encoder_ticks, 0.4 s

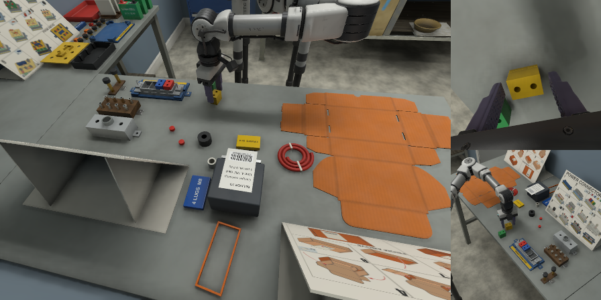R joints -38 97 87 130 83 88 12, 565 -171 36, 1 0 -100, 97 -25 0, 58. Torso joints 562. Base. Camera 1146 6 524, -57 -16 -81, -18 98 -7
1620,3155,3039,3528,2990,3044,2185,58,562,0,0,2048

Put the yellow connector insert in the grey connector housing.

1620,3156,3039,3528,2990,3044,2185,29,562,0,0,2048
